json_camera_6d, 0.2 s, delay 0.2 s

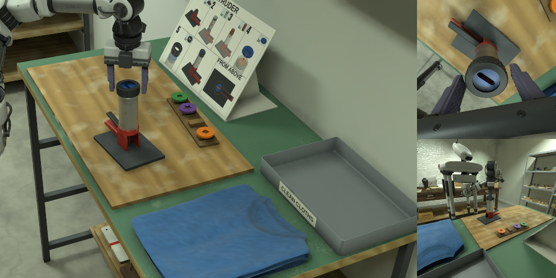R -205 -133 1775, -5 83 55, 100 8 -2, 71. Base. Camera 1087, 5 -83 -55
{"arm": {"position": [-0.205, -0.133, 1.775], "rotation": [0.059, -0.550, 0.833, 0.997, 0.078, -0.019], "gripper": 0.071}, "base": [0.000, 0.000, 0.000]}

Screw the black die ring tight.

{"arm": {"position": [-0.205, -0.133, 1.775], "rotation": [-0.727, -0.412, 0.549, 0.684, -0.373, 0.626], "gripper": 0.071}, "base": [0.000, 0.000, 0.000]}
